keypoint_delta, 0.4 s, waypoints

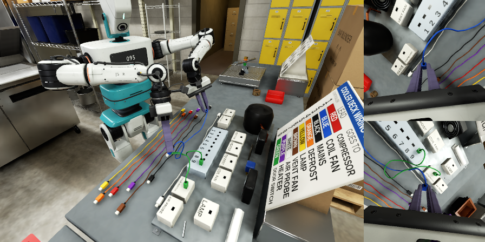R -58 423 468, 10 95 -31, 19 -32 -93, 15. L 113 475 832, 32 94 9, -90 33 -29, 15. Base. Camera 599, -2 55 83, 100 3 0

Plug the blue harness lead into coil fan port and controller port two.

R562507511575479495555492521 L481498462541482441508495446
